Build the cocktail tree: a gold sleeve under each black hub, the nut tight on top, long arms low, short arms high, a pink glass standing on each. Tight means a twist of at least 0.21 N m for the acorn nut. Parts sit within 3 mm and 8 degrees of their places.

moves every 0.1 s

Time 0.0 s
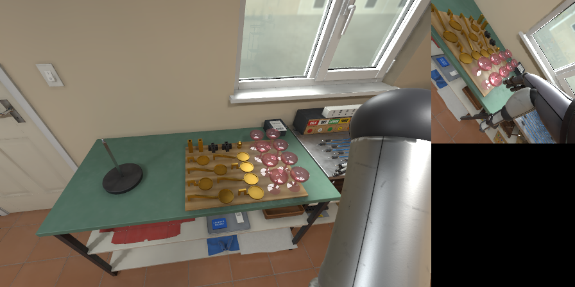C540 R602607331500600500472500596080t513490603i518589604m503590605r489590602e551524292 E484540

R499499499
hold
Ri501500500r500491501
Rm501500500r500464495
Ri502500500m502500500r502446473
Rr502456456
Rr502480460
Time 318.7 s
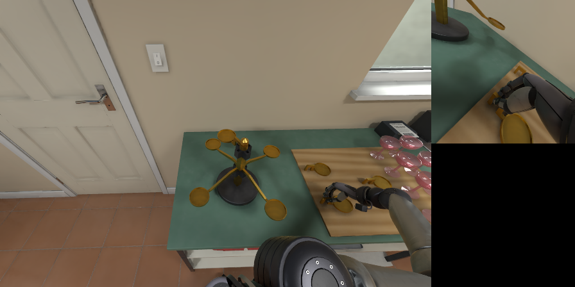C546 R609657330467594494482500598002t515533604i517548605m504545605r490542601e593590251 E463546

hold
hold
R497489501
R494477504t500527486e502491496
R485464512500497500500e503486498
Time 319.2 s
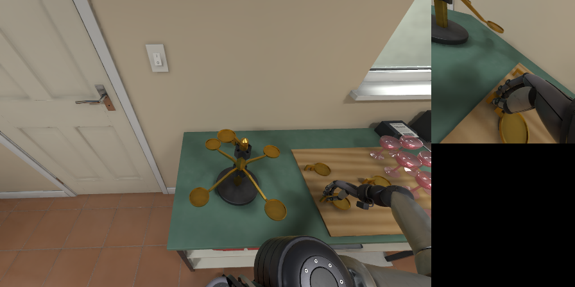C546 R608652330467594494482500598002t515532604i520547605m504546605r489543602e593588250 E463546

R474456520501494500500
R461450527501491499500
R453447530501489499500
R446447530502488499500r501496498
R442449528502487499500
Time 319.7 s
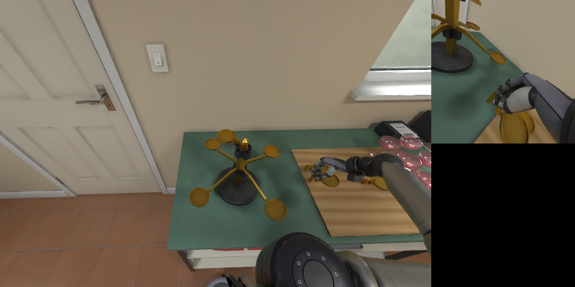C546 R590630342469595491468498595002t515532604i520547605m504546605r490543602e595578253 E463546

R439451525502487499500e502484520
R437453523502486499500
R435454521503487499500
R434455519503487499500
R433455516503488500500
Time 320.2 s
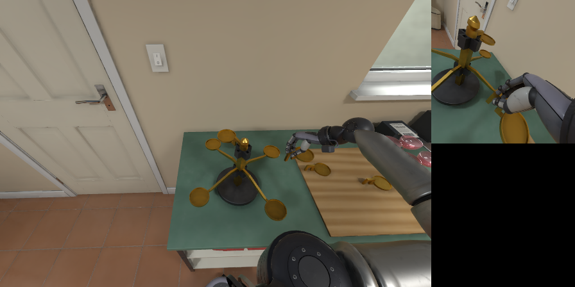C546 R562610352473596489449496586002t515532604i520547605m504546605r490543602e596571263 E463546

R433456515502488500500t499527486
R435457514502490500500
R439460514502491500500
R450468510502494500500
R464479507501496500500
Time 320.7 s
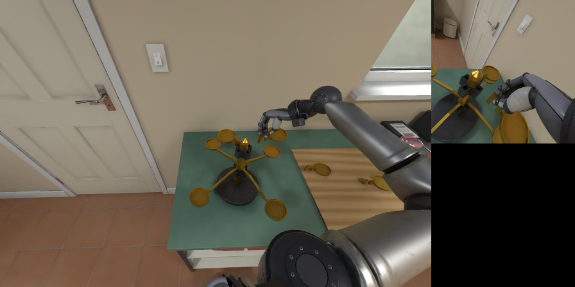C546 R537593357475596488438494578002t515532604i520547605m504546605r490544602e593568278 E463546

R480489503
R491495501
hold
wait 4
R500499499t498527486i496483492r501495497
hold
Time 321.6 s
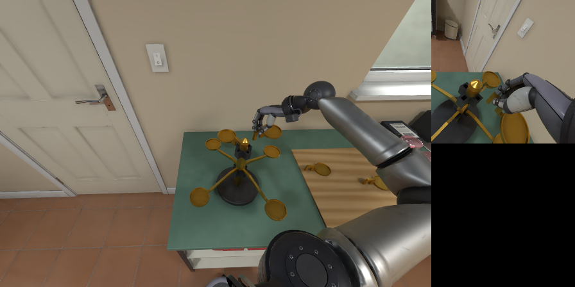C546 R533591358475596487437493577002t514532604i520547605m504546605r490543602e592568281 E463546

hold
hold
R494503497496499500500
R489506495491498500500r500496498
R486507494489499500500
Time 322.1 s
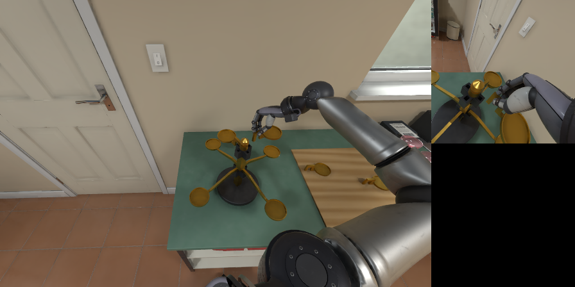C546 R532592357475595483436497577002t514532604i519547605m504546605r490543601e591567283 E463546

R487506495491499500500
R491504496494500500500
hold
hold
hold
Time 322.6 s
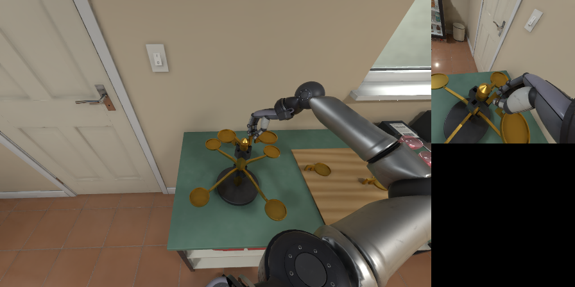C546 R529594355474593474436504577002t514532604i519547605m504546605r489543601e590567285 E463546

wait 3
R498500500499499501500
R497501500
R497503500499499501500
R498503500
R499502501t498527487r502495498
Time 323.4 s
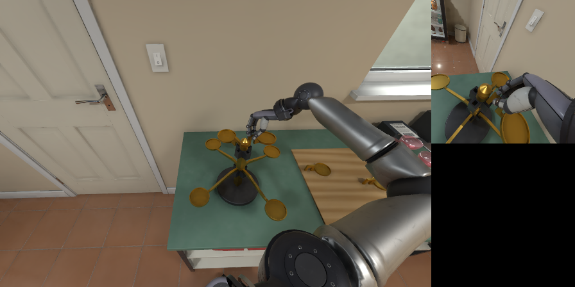C546 R528595355474593473435504576002t514532604i519547605m504546605r489543601e590568286 E463546

R500501502
R500501502
R500501502t498527486r500496498
R499500500502500500500
R498500498504500500500
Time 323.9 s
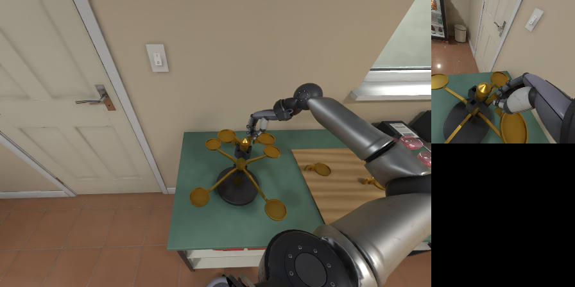C546 R529596356473593473435503576002t513531604i519547605m504546605r490544602e590568286 E463546

R498500496506500499500
R498501496506500499500
R498500497
hold
R499499499501500500500
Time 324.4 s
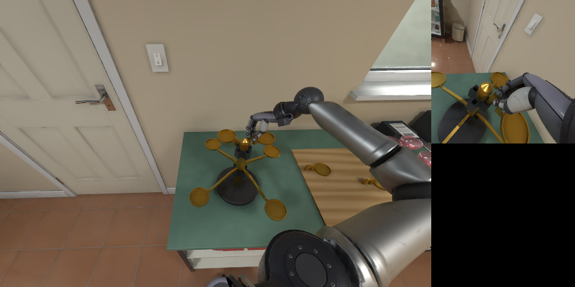C546 R528596355474594479435499576002t513531604i519547605m504546605r490544602e591568283 E463546

hold
hold
R498500498503502498500
R498501496506504496500
R498504496506504496500
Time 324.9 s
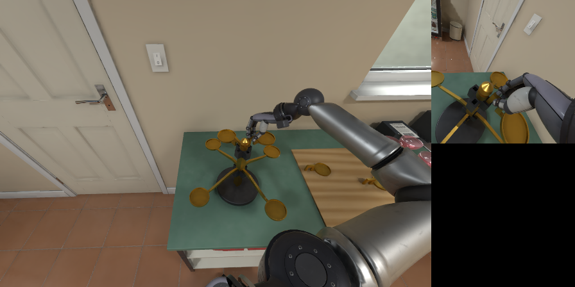C546 R528597355475595483436497577002t513531604i519547605m504546605r490544602e592567282 E463546

R499507497
R499511499
R499512500t500527486m500491495r501494497
R499511500
R499507499
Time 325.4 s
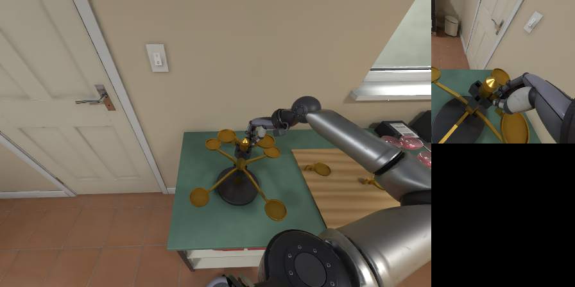C546 R528601354477596487438496578002t513531604i519547605m505545605r490544602e592567280 E463546

hold
R499501500r501496498
hold
hold
hold
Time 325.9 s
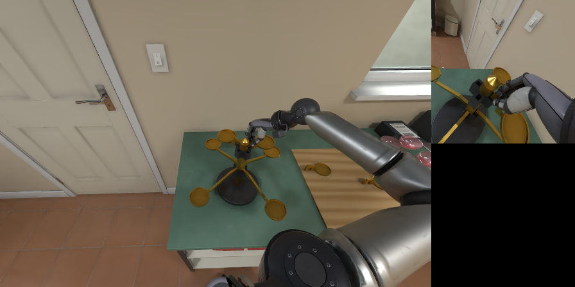C546 R528602354477596487438496578002t513531604i519547605m505545605r491544602e592567280 E463546

Rt499521491i498488495m499493497r500497499
Rt499507498i499496499m500498499r500499500
Rt500499500i500501500m500501500r500501500
Rt500498500i501502500m501502500r500502500
Rt500497500i501503500m501503500r500504500
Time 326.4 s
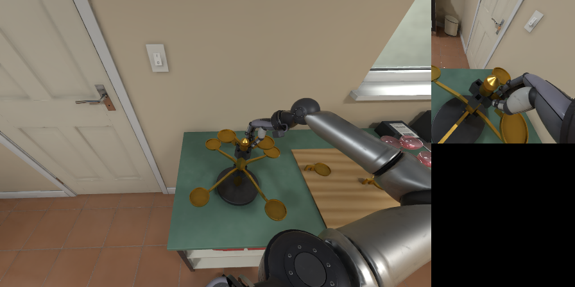C546 R528602354477596487438496578006t513529605i519549605m505547606r491546602e592567280 E463546

Rt500496500i501504500m501504500r500505500
Rt499491500i500509500m500509500r500507500
Ri499506500m499508500r500508500
Rt500496500r499507500
Rt500499500i499501500m499502500r499505500
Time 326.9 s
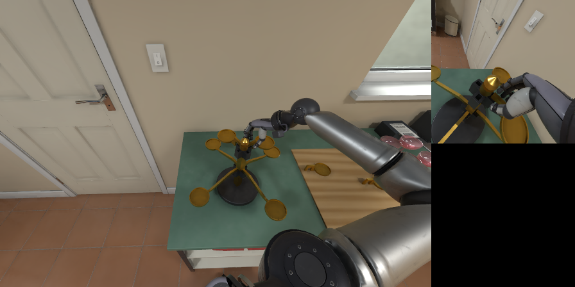C546 R528602354477596487438496578023t513521605i519556605m504557606r490556602e592567280 E463546

Ri499501500
hold
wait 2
R502489501
R506479502
R515476504500502500500
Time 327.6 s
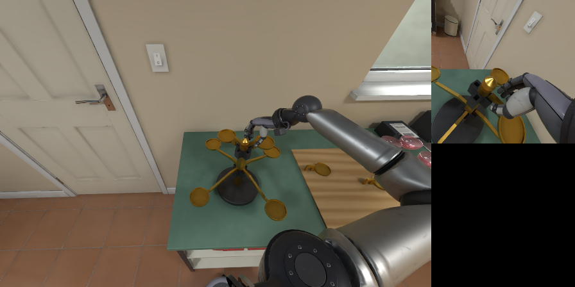C546 R529599355477596487438496578023t513521605i518557605m504557606r490558602e592567280 E463546

R526482504500505500500
R544495505499509501500
R559508503498512501500
R566519500498514501500
R565524496498515501500
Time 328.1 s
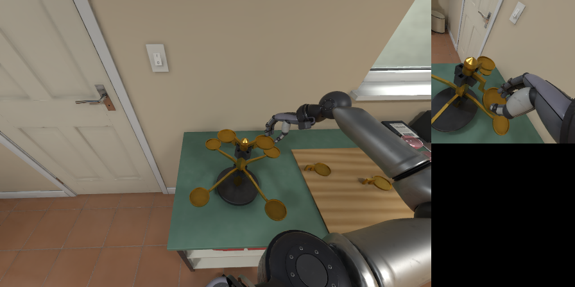C546 R549598357474596488449497586023t513521605i518557605m504557606r490558602e594568272 E463546

R552522494498513501500
R537517494499510501500
R520510496499505500500
hold
hold
